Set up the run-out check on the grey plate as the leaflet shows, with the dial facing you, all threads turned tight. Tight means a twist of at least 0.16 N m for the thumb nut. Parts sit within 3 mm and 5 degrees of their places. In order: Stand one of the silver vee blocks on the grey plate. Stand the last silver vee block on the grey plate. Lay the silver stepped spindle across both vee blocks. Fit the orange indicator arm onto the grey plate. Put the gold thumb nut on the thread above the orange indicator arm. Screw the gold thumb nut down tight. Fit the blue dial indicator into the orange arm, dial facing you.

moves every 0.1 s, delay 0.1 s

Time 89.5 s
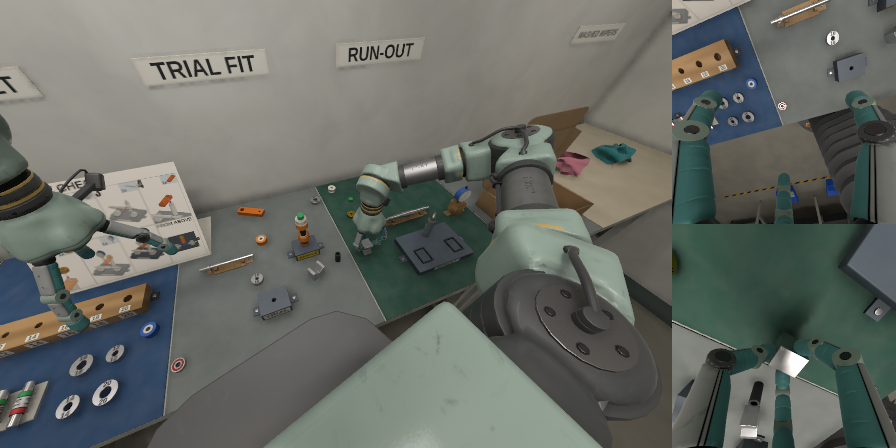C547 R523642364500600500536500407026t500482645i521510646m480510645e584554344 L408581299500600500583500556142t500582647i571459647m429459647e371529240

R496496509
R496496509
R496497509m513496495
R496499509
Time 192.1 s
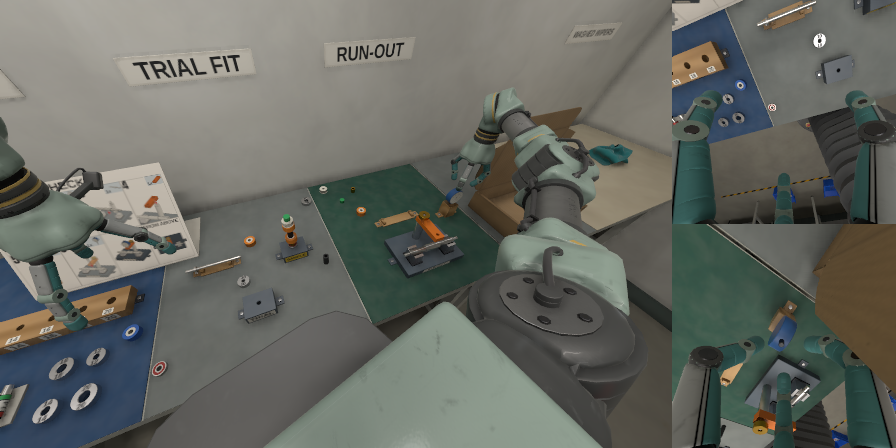C547 R607615406500600500541500409052t500466646i529517646m471517646e598559335 L408580299500600500583500556142t500582647i571459647m429459647e370529240

R500516497500504500500
R500521498500504500500
R500522498
R500521498
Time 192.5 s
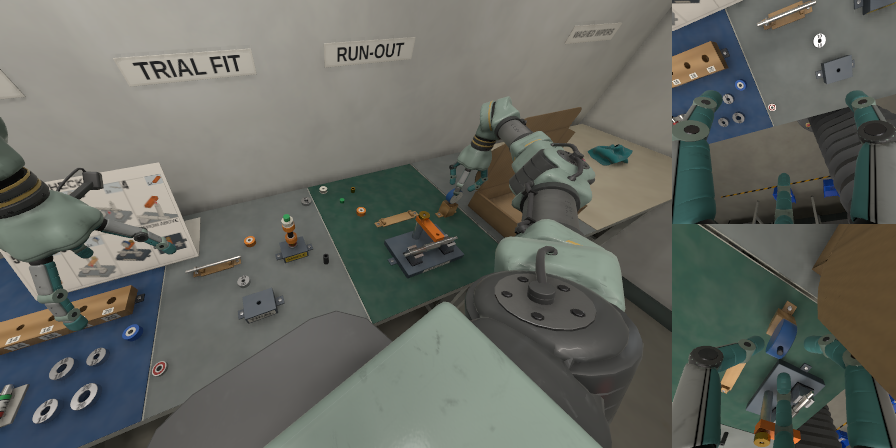C547 R607622405500600500536500407052t500466646i529517646m471517646e597562335 L408580299500600500583500556142t500582647i571459647m429459647e370529240

R500517498
R499513498
R499507498
hold
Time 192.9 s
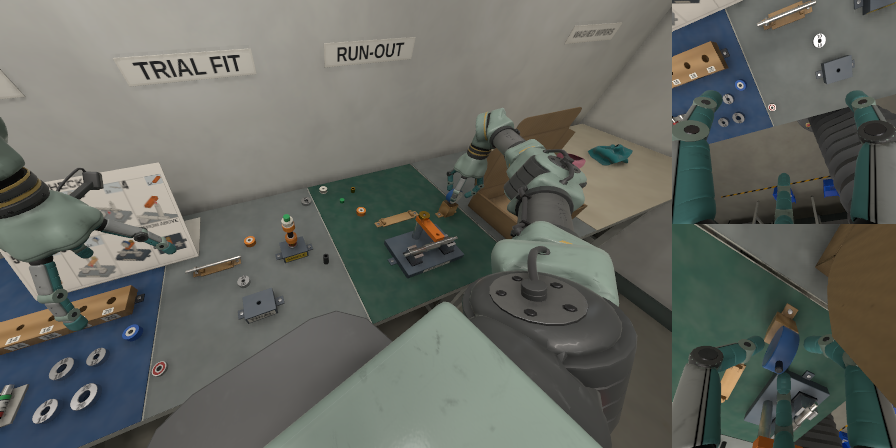C547 R607627405500600500536500407052t500466646i529517646m471517646e597565335 L408580299500600500583500556142t500582647i571459647m429459647e370529240

hold
hold
Rt500504500i497498500m503498500
Rt500512500i491494500m510494500
Ri491494500
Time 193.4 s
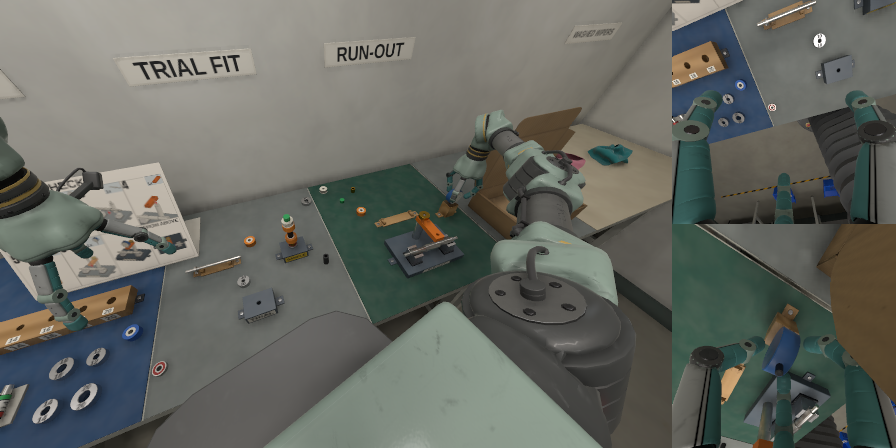C547 R607628405500600500536500407045t500470647i527515646m474515646e597565335 L408580299500600500583500556142t500582647i571459647m429459647e370529240

Rt500512500i490494500m510494500
Rt500505500i492495500m504498500
Rt500499500i496498500m499501500
hold
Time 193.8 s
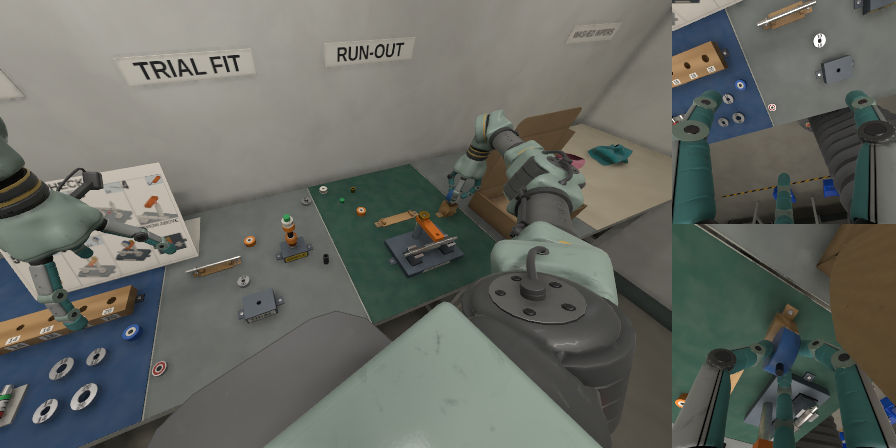C547 R607627405500600500536500407030t500477648i519512647m480513647e597565336 L408580299500600500583500556142t500582647i571459647m429459647e370529240

Rt500516494i485490492m517489492
Rt500529485i471482480m532481479
Rt500537476i464478468m539476467
R500497497i473478474m527478475
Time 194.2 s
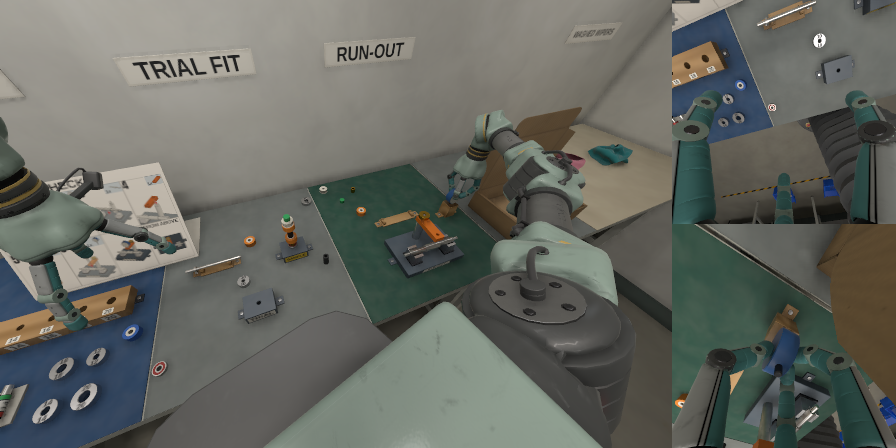C547 R607628405500600500536500407014t500479647i506510642m495510641e597565335 L408580299500600500583500556142t500582647i571459647m429459647e370529239

R500491497t500533480i482479481m516479483
R500483497t500531482i484478484m514478486
R500471497i485478484m513478486
R499460496t500530482i486478485m512478487
